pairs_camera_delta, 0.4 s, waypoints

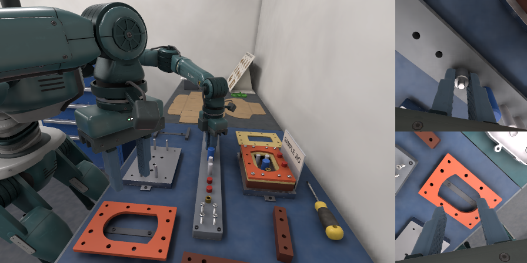R -109 71 337, -4 90 43, -66 30 -69, 40. L 44 57 709, -4 90 44, 43 41 -80, 17. Base. Camera 1202, 4 -90 -43

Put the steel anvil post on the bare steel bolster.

R: position x=+0 y=+0 z=+0 rotation rx=+0.3 ry=+0.3 rz=+0.4 | L: position x=-7 y=-23 z=-16 rotation rx=-0.6 ry=+0.0 rz=+0.2 grip=-17 | base forward=-1 left=+0 turn_left=+0.0
